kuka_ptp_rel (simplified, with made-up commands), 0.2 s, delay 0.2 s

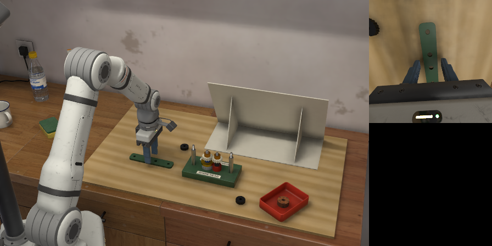R joints -55 30 107 0 43 -93, 356 417 39, 0 0 -100, -54 -84 0, 45. Torso joints 517. Base. Camera 230 -961 1077, 15 82 -55, 98 -19 -2

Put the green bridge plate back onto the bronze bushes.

PTP_REL {A1 -0.01, A2 0.29, A3 -0.01, A4 0.00, A5 -0.27, A6 0.01}
